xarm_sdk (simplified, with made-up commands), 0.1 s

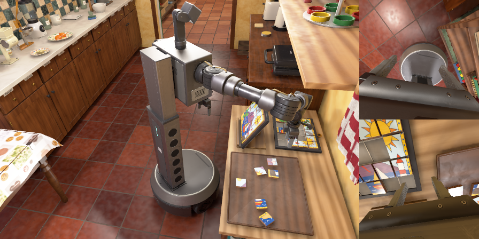R 371 -570 793, 0 0 -100, -67 -74 0, 63. L 295 116 643, 0 0 -100, 0 -100 0, 110. Base. Camera -652 -1136 1826, 39 68 -63, 83 -55 -7
right.set_servo_cartesian([370.9, -570.2, 793.5, -179.9, 0.0, -42.4])
right.set_gripper_position(487)
left.set_servo_cartesian([294.6, 116.2, 643.2, 180.0, 0.0, 0.0])
left.set_gripper_position(850)
base.move(0.0, 0.0, 0.0)

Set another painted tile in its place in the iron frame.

right.set_servo_cartesian([312.9, -597.4, 792.2, -180.4, 0.0, -41.4])
left.set_servo_cartesian([294.5, 116.4, 643.2, 180.0, 0.0, 0.0])
